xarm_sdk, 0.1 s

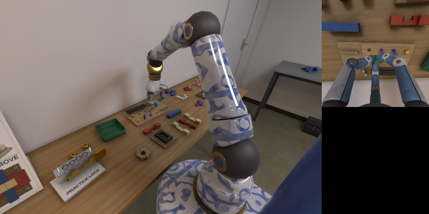R 551 -124 75, -1 0 -100, 43 90 -1, 7, tips 0 -9 146, 11 6 146, -11 6 146. Base. Camera -22 335 529, 63 -56 -54, -64 -77 5
arm.set_servo_cartesian([550.6, -123.9, 75.0, -179.6, -0.4, 154.3])
arm.set_gripper_position(39)
arm.move_thumb(0.0, -9.0, 146.3)
arm.move_index(10.7, 6.1, 146.1)
arm.move_middle(-11.0, 6.2, 146.1)
base.move(0.0, 0.0, 0.0)

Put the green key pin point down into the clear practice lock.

arm.set_servo_cartesian([546.5, -80.5, 92.8, -179.6, -0.4, 156.8])
arm.set_gripper_position(0)
arm.move_thumb(0.0, 0.0, 142.0)
arm.move_index(-1.5, -0.4, 139.6)
arm.move_middle(1.2, -0.4, 139.5)
base.move(-0.1, 0.1, 0.0)
